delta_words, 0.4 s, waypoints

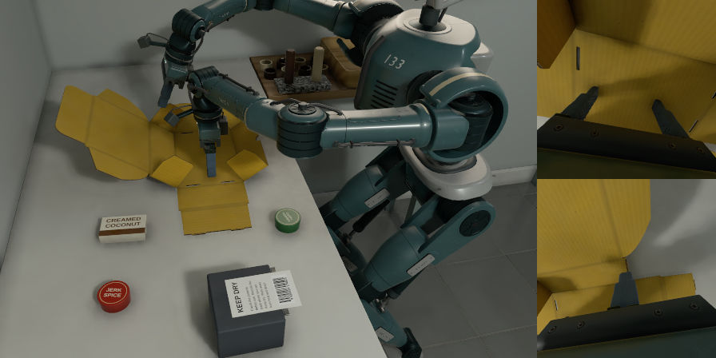R -249 617 1075, -37 93 -9, -23 0 97, 0. L -122 703 951, -1 100 0, -18 0 98, 94. Base. Camera 718, 2 62 78, 100 -3 0

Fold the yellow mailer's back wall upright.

R right 48 down 24 away 12 tipleft 1 open 1 L down 15 near 1 tipaway 0 open 1 B500500500
